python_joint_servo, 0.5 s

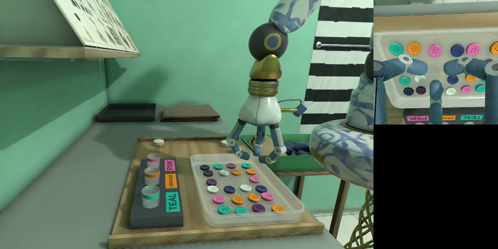R joints -44 27 -31 125 24 34 -69, 411 108 869, 0 0 -100, 43 90 0, 25, tips 0 -21 132, 17 10 133, -17 10 132. Torso joints 524. Base. Camera 570 592 1092, 0 -96 -28, -100 0 2
arm.servo_j([-0.763, 0.467, -0.536, 2.186, 0.427, 0.586, -1.208])
arm.gripper.move(0.025)
arm.move_thumb(0.000, -0.021, 0.132)
arm.move_index(0.017, 0.010, 0.133)
arm.move_middle(-0.017, 0.010, 0.132)
torso.move(0.524)
base.move(0.000, 0.000, 0.000)

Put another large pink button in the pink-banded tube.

arm.servo_j([-0.746, 0.525, -0.509, 2.211, 0.510, 0.519, -1.255])
arm.move_index(0.018, 0.010, 0.132)
arm.move_middle(-0.018, 0.010, 0.132)
